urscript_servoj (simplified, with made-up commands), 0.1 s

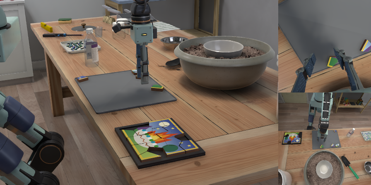R joints -15 48 -4 105 5 28 4, 502 101 70, 0 0 -100, -8 100 0, 60. Torso joints 270. Base. Camera 359 -1178 510, 9 93 -37, 99 -11 -3
servoj([-0.2635, 0.8349, -0.0638, 1.8256, 0.0904, 0.4811, 0.0646])
rq_move(144)
set_torso([0.270])
set_base([0.000, 0.000, 0.0000])

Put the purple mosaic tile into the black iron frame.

servoj([-0.3352, 0.8798, -0.0149, 1.7364, 0.0125, 0.5220, -0.0230])
